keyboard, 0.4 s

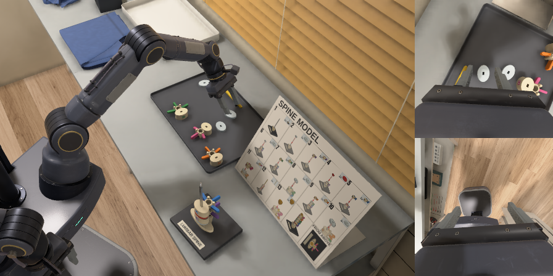R -342 939 389, 0 100 0, -53 0 -85, 110. L 81 1148 1128, 40 86 -30, -61 0 -80, 51. Base. Camera 1981, 0 76 65, 100 1 0

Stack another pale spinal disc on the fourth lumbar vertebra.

L> a1 f13
